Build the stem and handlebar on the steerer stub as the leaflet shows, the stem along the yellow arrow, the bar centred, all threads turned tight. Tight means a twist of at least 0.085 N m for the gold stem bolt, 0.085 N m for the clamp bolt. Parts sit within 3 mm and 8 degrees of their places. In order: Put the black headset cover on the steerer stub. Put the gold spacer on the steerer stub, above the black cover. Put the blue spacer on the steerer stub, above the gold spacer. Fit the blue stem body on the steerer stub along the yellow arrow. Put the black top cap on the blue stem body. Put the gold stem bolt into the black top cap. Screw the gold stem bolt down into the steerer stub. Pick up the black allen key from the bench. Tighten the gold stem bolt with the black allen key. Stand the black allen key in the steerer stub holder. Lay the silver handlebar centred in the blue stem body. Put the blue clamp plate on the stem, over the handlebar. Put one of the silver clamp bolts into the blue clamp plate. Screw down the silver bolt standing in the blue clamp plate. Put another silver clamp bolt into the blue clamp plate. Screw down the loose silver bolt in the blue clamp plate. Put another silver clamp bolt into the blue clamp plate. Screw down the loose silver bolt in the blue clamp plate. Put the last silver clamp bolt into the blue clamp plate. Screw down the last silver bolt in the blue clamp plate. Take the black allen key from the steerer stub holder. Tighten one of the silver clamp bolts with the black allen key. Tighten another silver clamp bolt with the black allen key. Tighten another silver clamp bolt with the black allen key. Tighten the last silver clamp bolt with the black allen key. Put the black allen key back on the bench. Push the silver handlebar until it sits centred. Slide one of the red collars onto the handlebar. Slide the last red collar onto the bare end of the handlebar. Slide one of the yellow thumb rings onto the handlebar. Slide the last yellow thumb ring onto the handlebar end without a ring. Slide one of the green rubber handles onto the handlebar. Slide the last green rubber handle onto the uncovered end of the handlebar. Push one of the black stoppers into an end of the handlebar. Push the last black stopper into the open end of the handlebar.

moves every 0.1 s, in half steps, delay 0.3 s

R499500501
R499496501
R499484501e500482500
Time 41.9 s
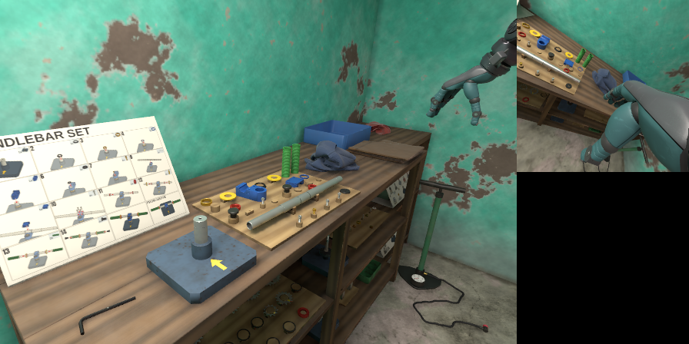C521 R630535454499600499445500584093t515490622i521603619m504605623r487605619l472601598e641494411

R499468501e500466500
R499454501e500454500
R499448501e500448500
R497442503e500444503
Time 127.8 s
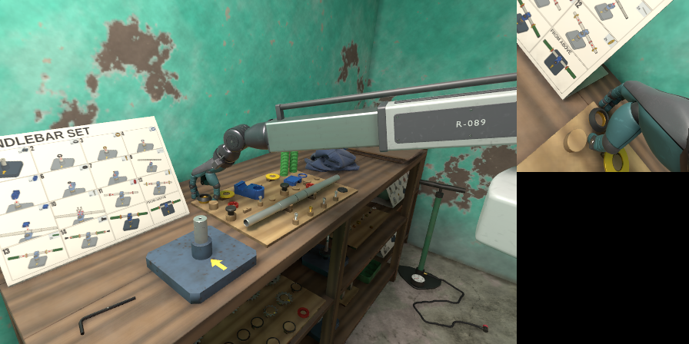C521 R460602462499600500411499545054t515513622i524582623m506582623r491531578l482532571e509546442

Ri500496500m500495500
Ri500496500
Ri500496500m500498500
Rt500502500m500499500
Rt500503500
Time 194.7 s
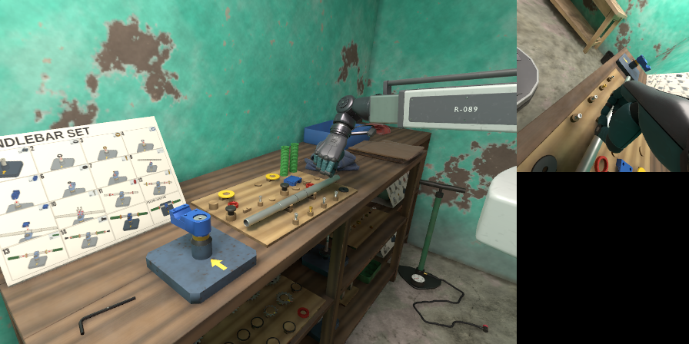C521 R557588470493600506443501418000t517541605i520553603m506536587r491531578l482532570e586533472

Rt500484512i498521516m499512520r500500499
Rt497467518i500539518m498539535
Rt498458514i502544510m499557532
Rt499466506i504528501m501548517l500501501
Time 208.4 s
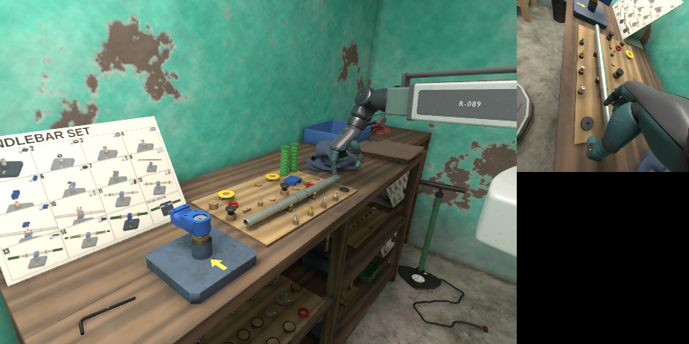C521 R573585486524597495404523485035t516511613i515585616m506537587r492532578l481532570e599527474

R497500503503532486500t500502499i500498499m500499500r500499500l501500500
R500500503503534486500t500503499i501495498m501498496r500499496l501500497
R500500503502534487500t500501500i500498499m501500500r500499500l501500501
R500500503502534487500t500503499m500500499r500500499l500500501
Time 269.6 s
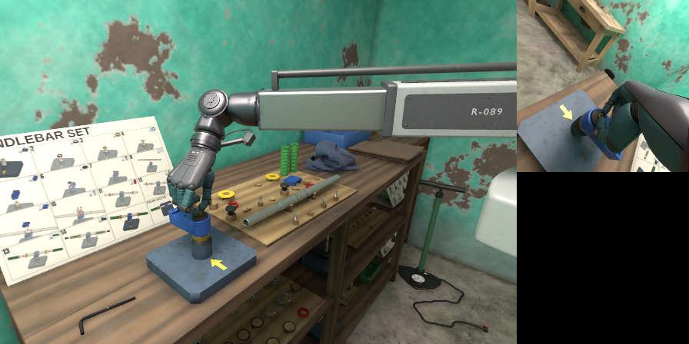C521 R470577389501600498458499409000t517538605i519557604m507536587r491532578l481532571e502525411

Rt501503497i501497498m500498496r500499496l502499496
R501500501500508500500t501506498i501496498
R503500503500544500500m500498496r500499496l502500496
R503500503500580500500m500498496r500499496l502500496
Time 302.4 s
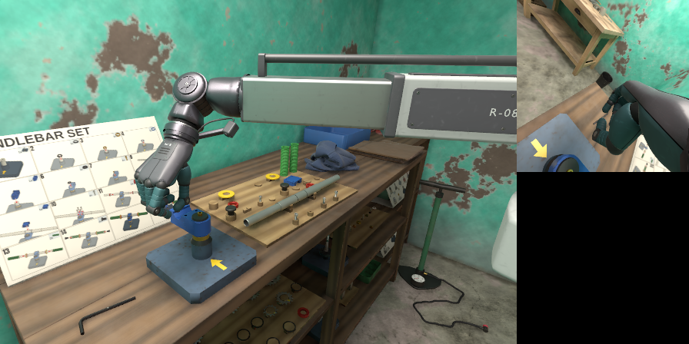C521 R461568367501600499458500409000t517534604i519562605m506537587r492532578l482532570e493516388

hold
hold
hold
R494504500503510492500t500498500i499502500
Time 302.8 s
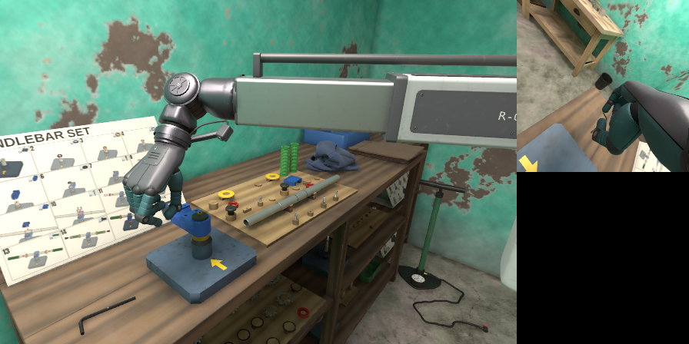C521 R460567364501600499458499409000t517534604i519562605m506537587r492532578l482532570e493516385

R489510500505520485500
R484514498508526482500
R484516498509528480500
R485516495509530480500
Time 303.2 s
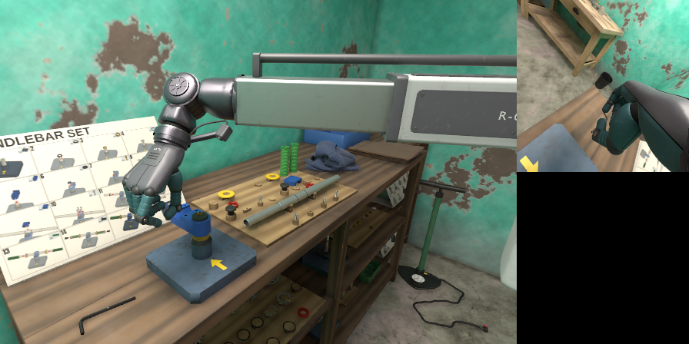C521 R460568363506600500453503412001t517533604i518563605m506537587r492532578l482532570e491517383

R483514497509530483500
R483514497510530485500
R483516497510532485500
R483518497512532486500
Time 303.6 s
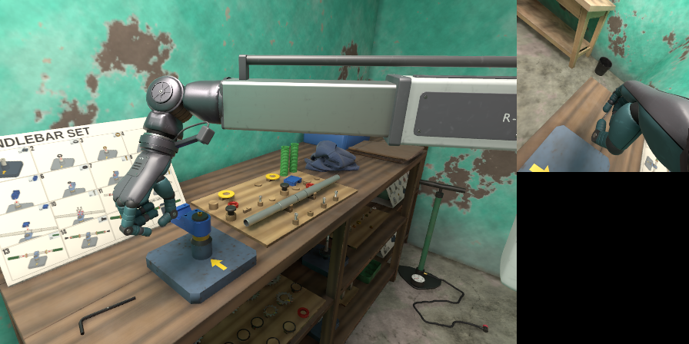C521 R456572362521598504437517425003t517532604i518564605m506537587r492532578l482532570e485518379

R484516498510532488500
R484516498510534490500
R484518498512534492500
R486518497512534492500
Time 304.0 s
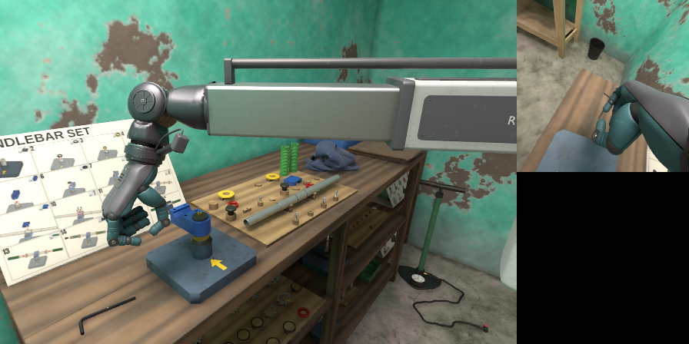C521 R453576361534594505423531444003t517532604i518564605m506537587r492532578l482532570e480519373

R486518497513534493500
R483516497513534496500
R483516497511534498500
R484518498511534498500
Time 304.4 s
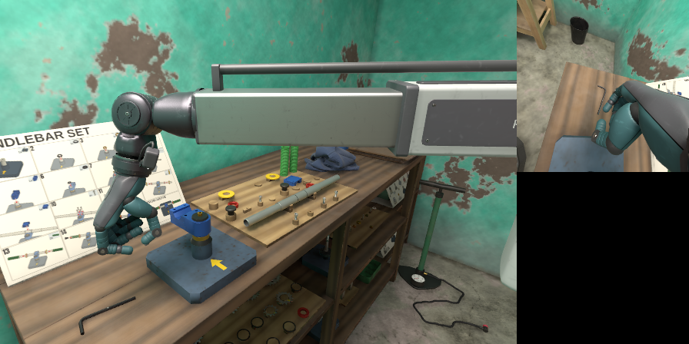C521 R450580360542591503414541469003t517532604i518564605m506537587r492532578l482532570e477522367

R486518497513534499500
R486516497513534502500
R484516498513534505500
R484518498511534506500
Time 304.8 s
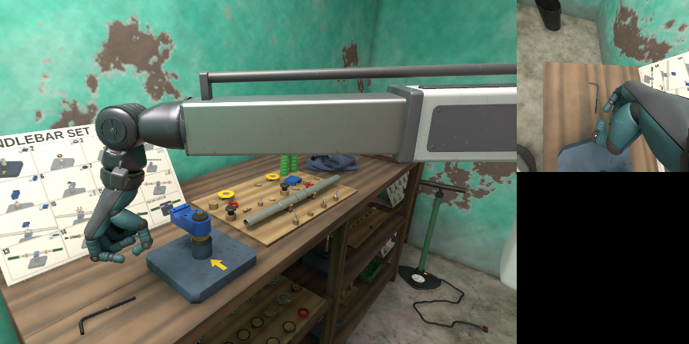C521 R447584359545589501411545493003t517532604i518564605m506537587r492532578l482532570e474524363

R486520497512534507500
R486518497512532510500
R486516497511532512500
R486518497511532512500
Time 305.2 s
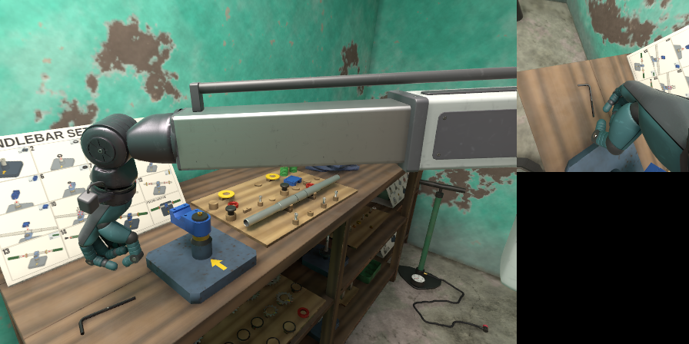C521 R443588358542591497412541524003t517532604i518564605m506537587r492532578l482532570e472528355

R486518497511532515500
R487518495509532516500
R487518495509530519500
R486520497509530519500
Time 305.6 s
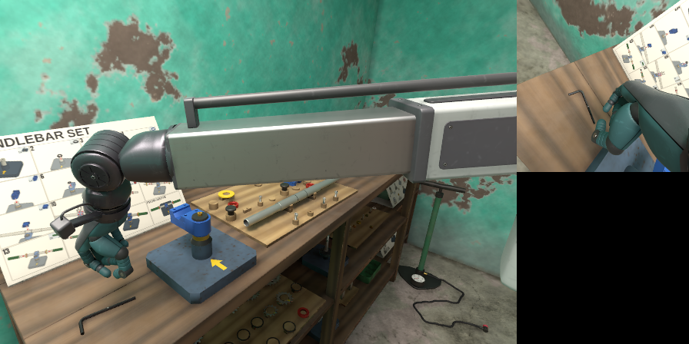C521 R439593357533594496418531549003t517532604i518564605m506537587r492532578l482532570e472533348

R486520497508530520500
R487520495508528523500
R489522497506526524500
R492528497505520520500
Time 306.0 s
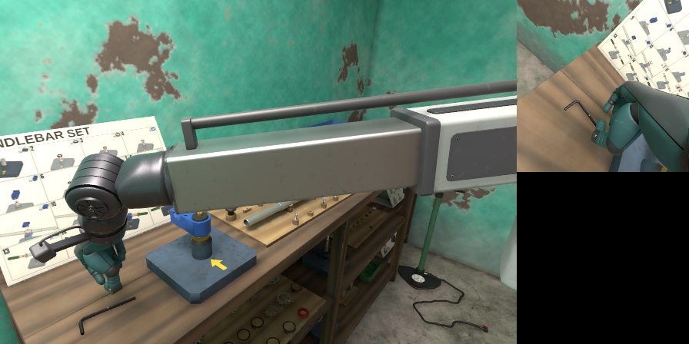C521 R435597356519598496430516569003t517532604i518564605m506537587r492532578l482532570e473539341

R493528498504512513500
R496518501501506507500
hold
hold
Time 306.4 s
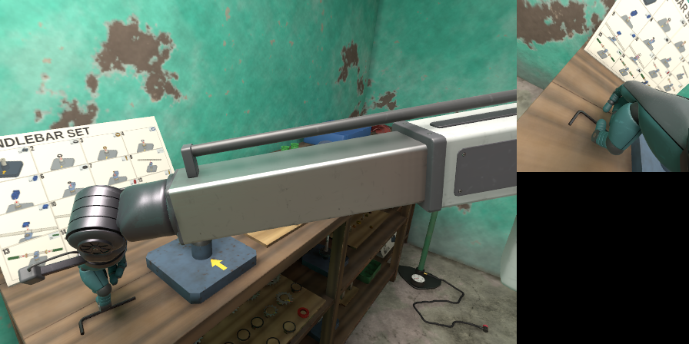C521 R433603354503600499441503581003t517532604i518564605m506537587r492532578l482532570e475547337

hold
hold
R501508501
R503518503
R503520503
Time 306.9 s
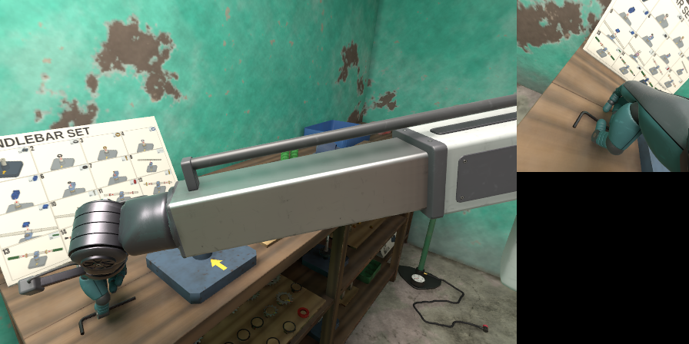C521 R432604354501600499442501582003t517532604i518564605m506537587r492532578l482532570e475548336

R503518503
R503512503
hold
hold
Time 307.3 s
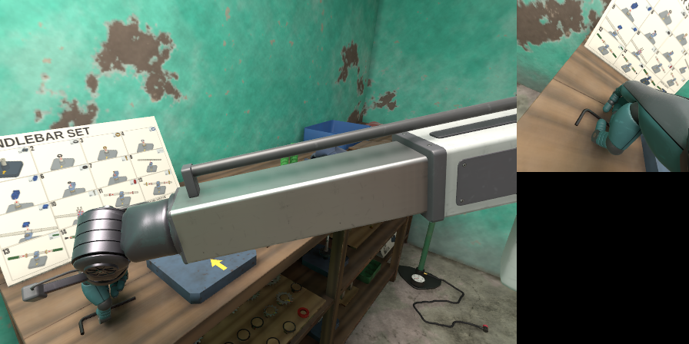C521 R433608354501600499442501582003t517532604i518564605m506537587r492532578l482532570e476551336

R500500503t500502500i500498500
Rt500505500i500495499
hold
Ri501495499
Ri501496499
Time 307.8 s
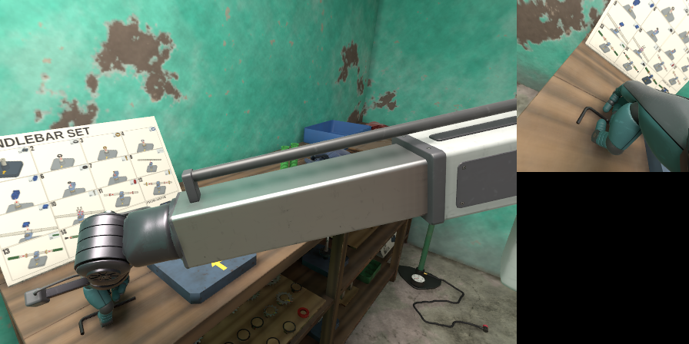C521 R433609355501600499442501582002t517533604i518563605m506537587r492532578l482532570e476552337

Rt500501500i501496499
Rt500502500i500496499
Rt500503500i500496499
Rt500503500
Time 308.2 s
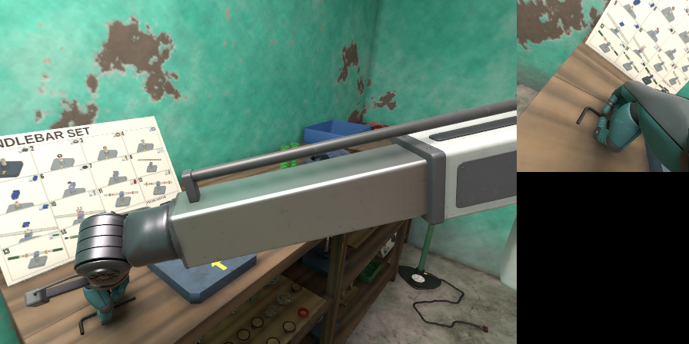C521 R433609355501600499442501582000t517537604i519557603m506537587r492532578l482532570e476552337

Rt500503500
Rt500500499r500500499
Rt501502497i501497498m500499497r500499496l501499498
Ri501496498m500498496l502499496
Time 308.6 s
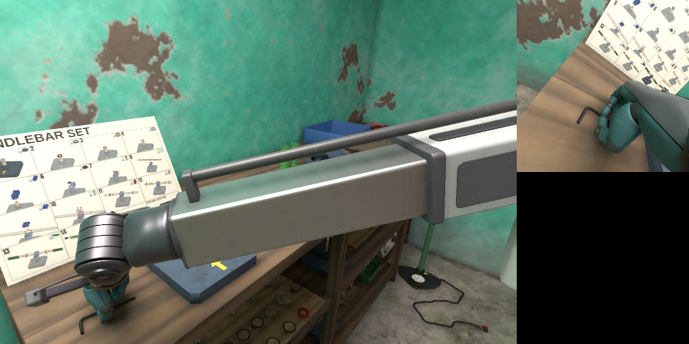C521 R433609355501600499442501582000t517540605i520554603m506537587r492532578l482532570e476552337

R500498503t501504498i501496498m500498496r500499496
R500490503m500498496r500499496l502499496
R501484501m501498496r500499496l501499496
R501482501t500505497m501499496r500499496l501499496
R500482503m500499496r500499496l501500497
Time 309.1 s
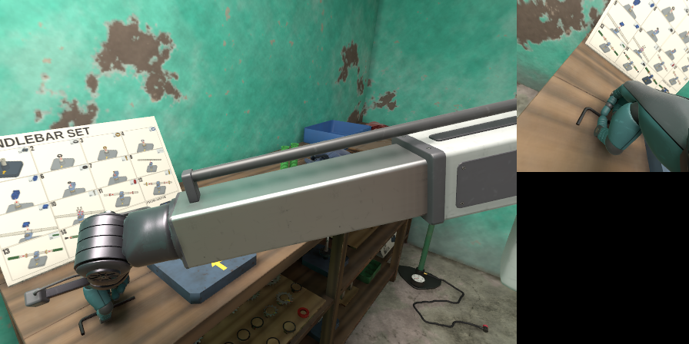C521 R433609355501600499442501582000t518539604i520552602m506535583r492531575l483531567e476552337

R500488503m500499496r500499496l501500498
Rm500499496r500499496l501500498
hold
Rm500500497r500500496l500501499
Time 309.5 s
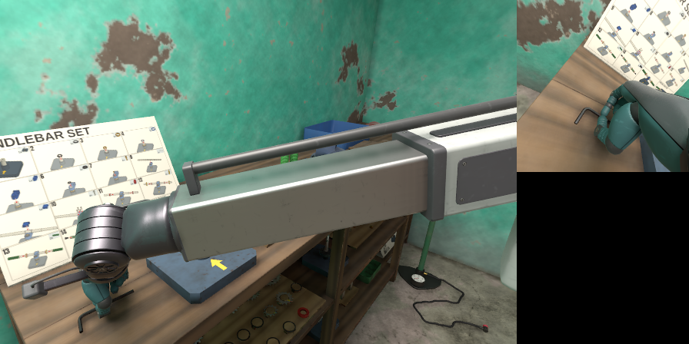C521 R433605355501600499442501582000t518539604i520552602m507533578r492529570l483530562e476548337

R500496503
R500486503
R500476503
R501468501
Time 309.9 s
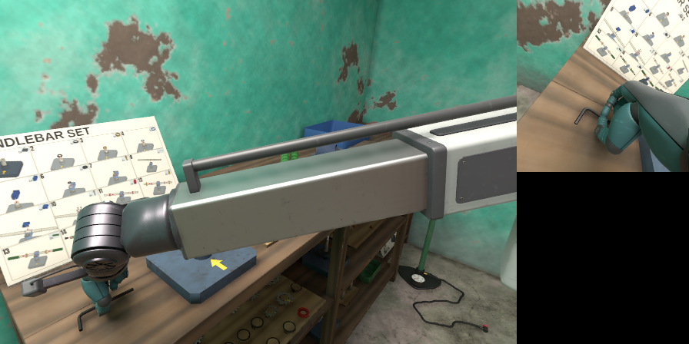C521 R433605355501600499442501582000t518539604i520552602m507532573r492529567l483531559e476548337

R504458504500502500500
R516438515
R530418524500502500500
R540410528500504500500
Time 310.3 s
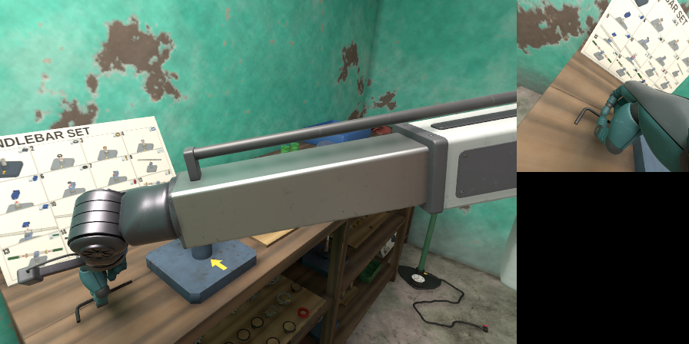C521 R433598355501600499443501582000t518539604i520552602m507532573r492529567l483531559e476542337

R547410533500504500500
R557422540500506500500
R566436548500508500500
R577458554501510499500
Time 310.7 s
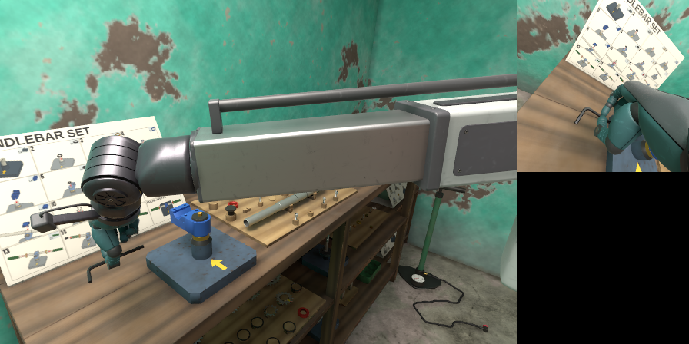C521 R441579360501600499445501583000t518539605i520552602m507532573r492529567l483531559e484526341

R584478558501512499500
R588490562499514499500
R588498562499514499500
R588502562501514499500
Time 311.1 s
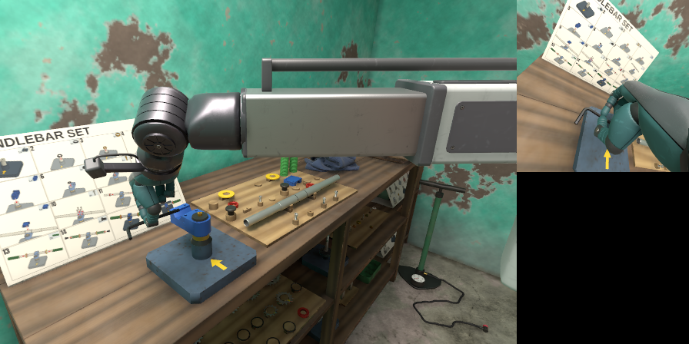C521 R457569371500600500451500587000t518539605i520552602m507532573r492529567l483531559e500518349

R587508561501514499500t501506496i500498499r499500498l501500500
R584524561500512500500
R580542556500510500500
R569562548500508497500
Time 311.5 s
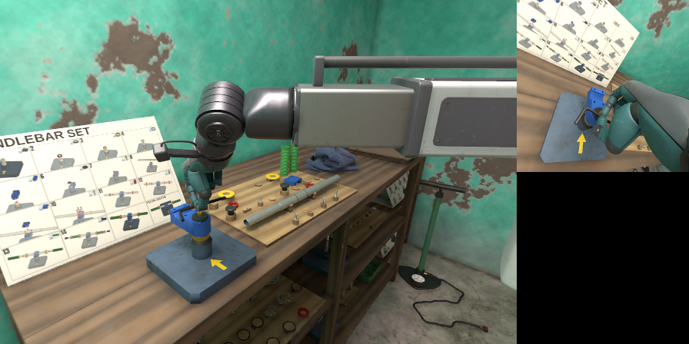C521 R475569382500600499459501591000t518539605i520552602m507532573r492529567l483531559e512517357

R555576539500506497500
R535588525
R515592513
R504576504
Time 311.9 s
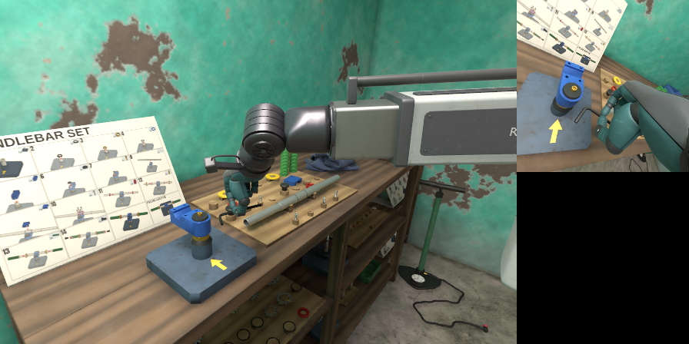C521 R492582394501600499466501594000t518539604i520552602m507532573r492529566l483531558e530528366

R503554503
R501526501
R500506503
hold
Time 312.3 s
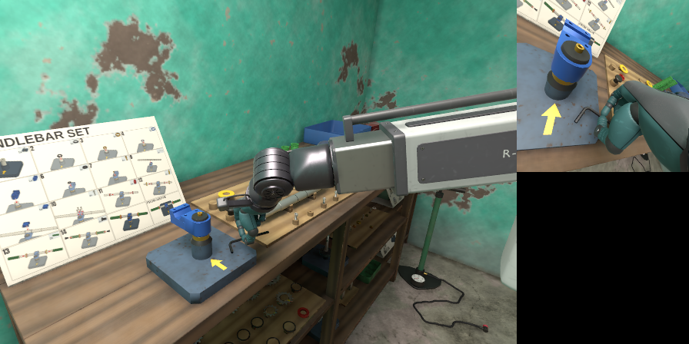C521 R495599395501600499466501594000t518539604i520552602m507532573r492529566l483531558e531542367

hold
R500508503500494500500
R500514503500488500500
R501508504500490500500
hold
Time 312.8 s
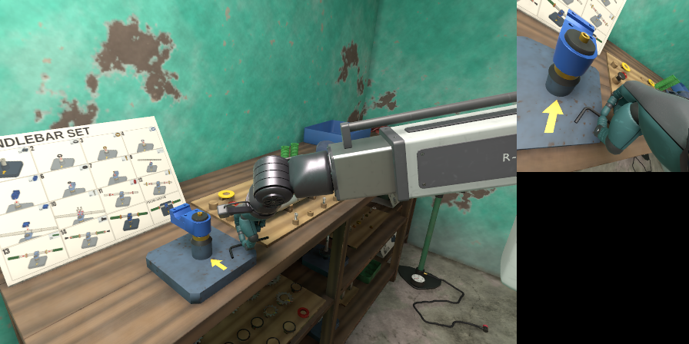C521 R494600395501600499466501594000t518539604i520552602m507532573r492529566l483531558e531543368

R501500501
hold
hold
hold
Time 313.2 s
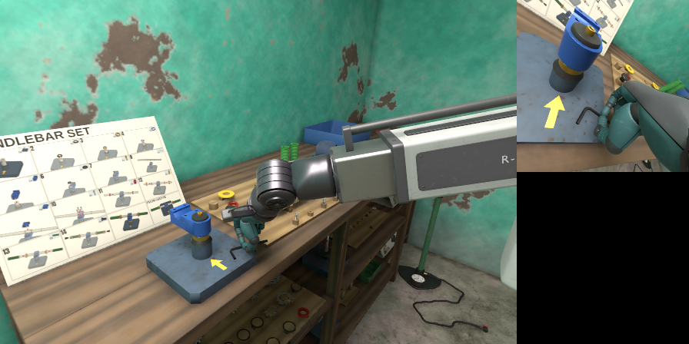C521 R494602396501600499460501592000t518539604i520552602m507532573r492529566l483531558e532544368

Rt500503498i500499500r500500499
Rt500501500i500501500r500500499l500500499
Rt500499500r499500500l499500500
Ri500501500r499500500l500500501
Rt500496500i499504501m500501503r500500503l500500502
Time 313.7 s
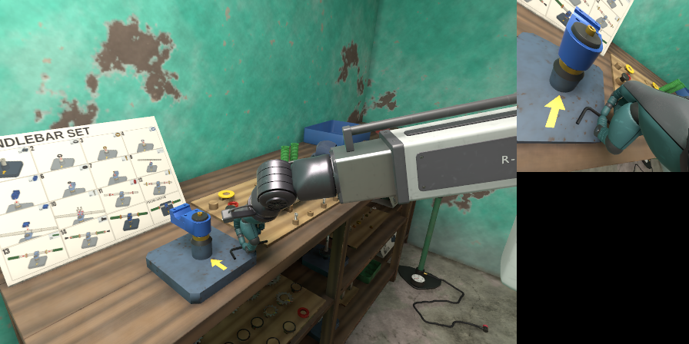C521 R494602395501600499461501592000t518539604i520552602m507532573r492529566l483531558e532544368

Rt500493501i499508502m500502507r500500505l501499506
Rt500492501i498510502m500501506r500500506l500500505
Rm500501503r500500505l500502509
Rt500499499m500501503r500501503
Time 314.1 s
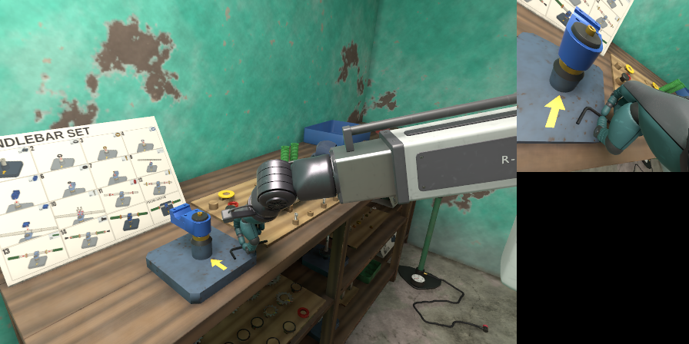C521 R494602395501600499461501592000t518536604i519557603m507533576r492529569l482530560e532544368

Ri500501500m500501503r500501503
R500492503r500501502l500501503
R500478503m499501503r500501502
R500468503m499501503r500501502
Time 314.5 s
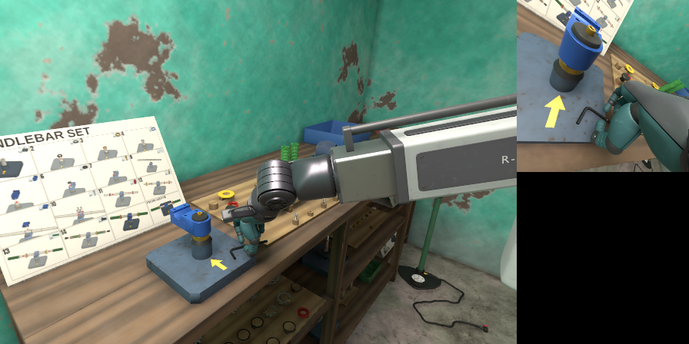C521 R494602395501600499461501592003t518531604i518564605m507535581r492530575l482532568e532544368

R500466503
R500474503m500501503l501500501
hold
Rm500501502
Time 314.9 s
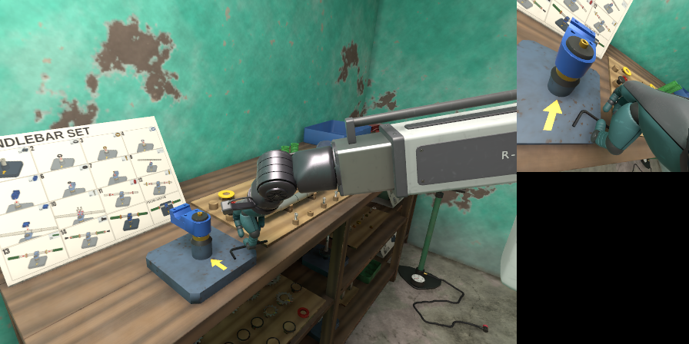C521 R494596396501600499461501592003t518532604i518564605m506535584r492531578l482532570e532539368

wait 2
R501498501t500499501i500501502m500500501
Rt500493507i499510510m499505508
Rt501481515i500523515m498521527
Rt498466516i503533512m498552535
Rt498467511i504526506m499560527
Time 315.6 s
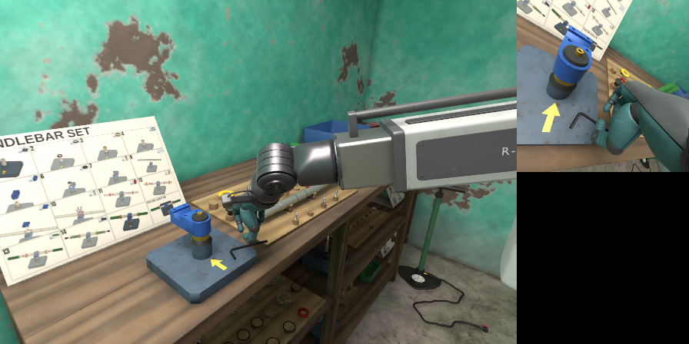C521 R494594395501600499461501592004t518531605i518565606m506536587r492531578l482532570e533538368

Rt498477504i505514501m502541512
Rt499489500i504507498m502524500
Rm502510499
Rt499498500i501503499
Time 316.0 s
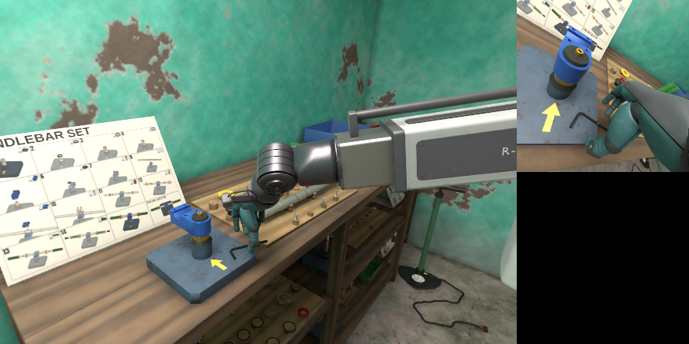C521 R494594395501600499461501592082t516497622i521598620m504590624r492531578l482532570e533538368

R501498507494500500500t499503500i500496502m500497500
R507496513485502495500t499507500i500492503m500491500
R509494519478502491500t500510500i500489503m500489500
R509492522473504489500t500511500i500489503m500489500
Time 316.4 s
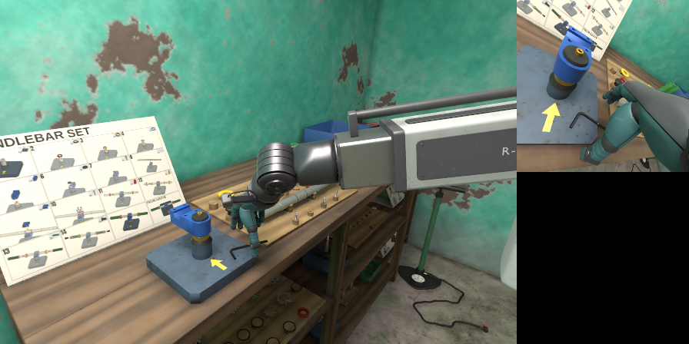C521 R494594395501600499461501592093t516490622i524603619m506604623r492531578l482532570e533538368

R511492523469504488500t500511500i500489502m500490500
R512492524469504488500t500511500i500489501m500489500
R512494524469504488500t500509500i500491500m500489500
R513494523469504488500t500507500i500492500m500489500
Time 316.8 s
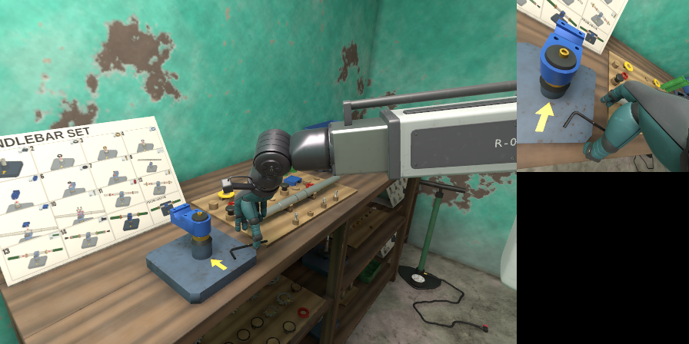C521 R496593398506599484463517591078t515500622i524592622m506593623r492531578l482532570e531534376

R512502516473504489500t500506500i500493500m500489500
R511512506479502492500t500506500i500492500m500489500
R508514500487500495500t500507500i500491500m500489500
Rt500508500i500490500m500494500
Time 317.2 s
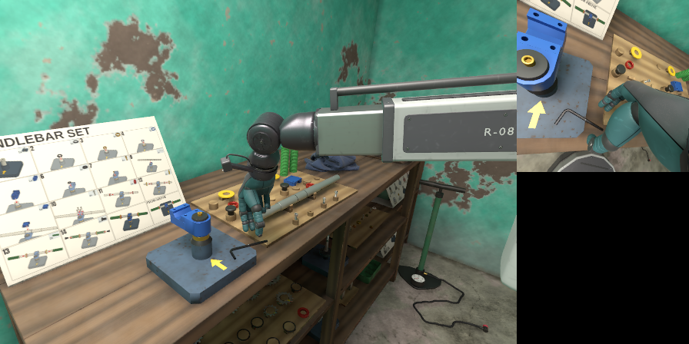C521 R499591402515590459469543585051t515513622i524578623m506578623r492531578l482532570e527530393

Rt500508500i500491500m500494500
Rt500508499
hold
Rt500505500
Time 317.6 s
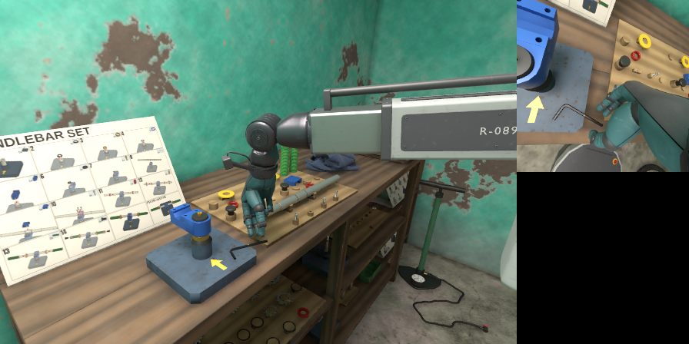C521 R501594402517586452471551581033t515520622i524569623m506567623r492531578l482532570e527532395

Rt500504500
Rt500504500
Rt500502499i500498500m500498499
Rt499502500i500499500m500500499
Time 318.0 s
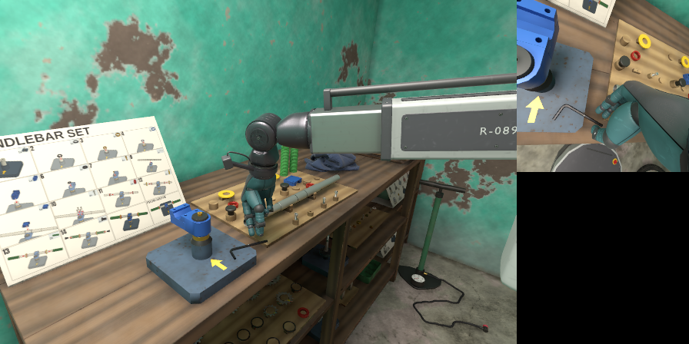C521 R501593402517586452471551581020t516528622i524563623m506564623r492531578l482532570e527532395

Ri500501500
Ri500501500
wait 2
R501510501500494500500
R503520497499488499500
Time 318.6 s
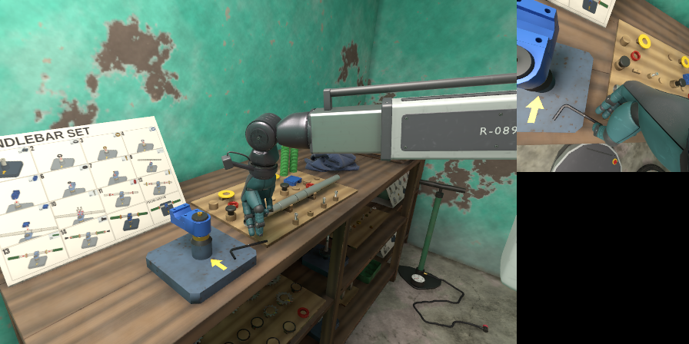C521 R501593402517586452471551581017t515532622i524563623m506563622r492531578l482532570e527532395

R503524492499488499500
R505524490
R503516494500498500500
hold
